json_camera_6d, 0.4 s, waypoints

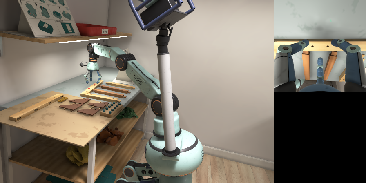R -345 -79 1666, -12 95 30, 62 -17 76, 69, tips 0 -43 146, 37 21 147, -37 21 146. Base. Camera 534, 12 -95 -31
{"arm": {"position": [-0.345, -0.079, 1.666], "rotation": [-0.772, -0.278, 0.571, 0.625, -0.167, 0.763], "gripper": 0.069, "thumb": [0.000, -0.043, 0.146], "index": [0.037, 0.021, 0.147], "middle": [-0.037, 0.021, 0.146]}, "base": [0.000, 0.000, 0.000]}

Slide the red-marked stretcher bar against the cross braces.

{"arm": {"position": [-0.350, -0.038, 1.678], "rotation": [-0.774, -0.278, 0.569, 0.622, -0.168, 0.765], "gripper": 0.070, "thumb": [0.000, -0.043, 0.146], "index": [0.037, 0.021, 0.147], "middle": [-0.037, 0.021, 0.146]}, "base": [0.000, 0.000, 0.000]}
